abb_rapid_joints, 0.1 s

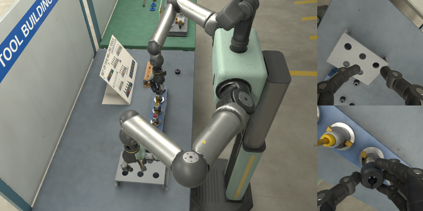R joints 101 48 -128 120 -60 -8 -153, 418 -249 165, 0 1 -100, 65 -76 -1, 32, tips 0 -23 144, 23 16 144, 0 27 147, -23 16 145. L joints 121 63 -123 118 -79 10 -7, 453 350 315, 1 0 -100, 85 52 1, 32, tips 0 26 145, 23 -103 129, 0 -24 146, -23 -102 129. Torso joints 896. Base. Camera 259 891 1346, 9 -65 -75, -99 -9 -5
T_ROB_R: MoveAbsJ [100.5,48.0,-127.6,120.1,-59.9,-8.2,-153.4], vmax, fine, tool0;
T_ROB_R: g_MoveTo 32.1;
T_ROB_R: Set_thumb [0.0,-22.8,144.1];
T_ROB_R: Set_index [23.0,16.3,144.4];
T_ROB_R: Set_middle [0.0,27.1,147.2];
T_ROB_R: Set_ring [-23.0,16.2,144.7];
T_ROB_L: MoveAbsJ [121.2,63.2,-122.6,117.8,-79.4,9.5,-6.9], vmax, fine, tool0;
T_ROB_L: g_MoveTo 31.8;
T_ROB_L: Set_thumb [0.0,25.9,145.0];
T_ROB_L: Set_index [23.0,-102.9,128.7];
T_ROB_L: Set_middle [0.0,-23.6,146.4];
T_ROB_L: Set_ring [-23.0,-102.2,129.4];
Set_torso [895.7];
Set_base [0.0,0.0,0.0];

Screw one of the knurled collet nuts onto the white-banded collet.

T_ROB_R: MoveAbsJ [99.1,47.9,-128.0,119.2,-58.9,-9.3,-154.2], vmax, fine, tool0;
T_ROB_R: g_MoveTo 17.7;
T_ROB_R: Set_thumb [0.0,-13.3,141.2];
T_ROB_R: Set_index [23.0,15.3,144.0];
T_ROB_R: Set_middle [0.0,11.3,142.3];
T_ROB_L: MoveAbsJ [121.2,63.3,-122.6,117.9,-79.4,9.5,-6.9], vmax, fine, tool0;
T_ROB_L: g_MoveTo 32.3;
T_ROB_L: Set_thumb [0.0,25.8,145.0];
T_ROB_L: Set_index [23.0,-103.3,128.2];
T_ROB_L: Set_middle [0.0,-23.7,146.4];
Set_base [0.0,0.2,0.0];
